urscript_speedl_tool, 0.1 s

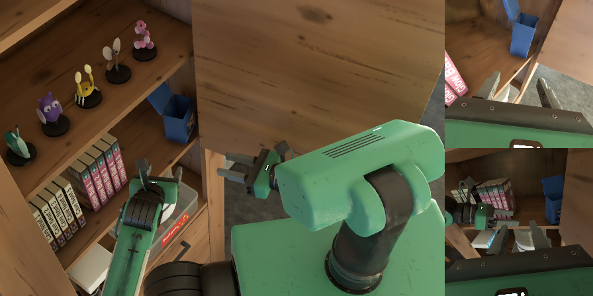R 3 1033 757, -90 17 40, 40 0 92, 40. L -157 1104 792, 13 44 89, 99 -1 -14, 70. Camera 1178, -1 79 62, 100 1 0

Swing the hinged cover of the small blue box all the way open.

halt
